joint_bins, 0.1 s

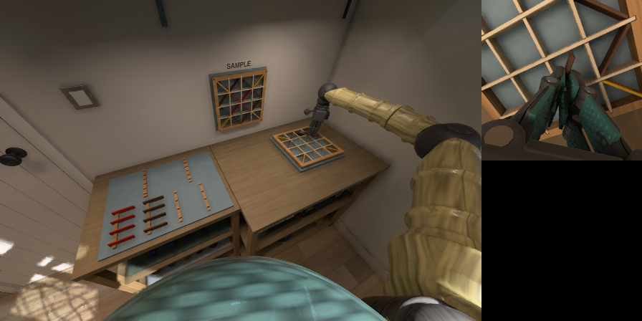R joints 95 52 79 67 97 86 -51, 883 -521 904, -3 3 -100, 91 -41 -4, 5. Torso joints 603. Base. Camera 131 -10 1455, 71 -8 -70, -11 -99 0

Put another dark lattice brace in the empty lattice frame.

126 124 128 114 130 127 120 0 128 128 128 128
